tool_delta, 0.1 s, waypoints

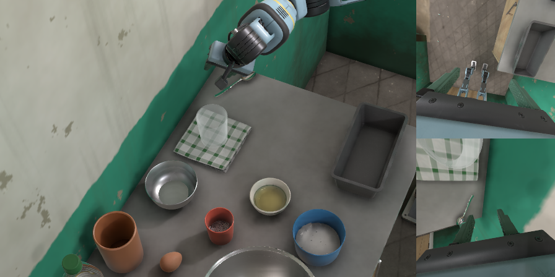R -78 1359 1191, -37 84 40, -90 -43 10, 51. L 512 1221 944, 0 100 0, -89 0 46, 110. Camera 1501, -6 81 58, 100 8 0

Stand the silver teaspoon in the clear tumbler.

R489494513513502523494 L500500501
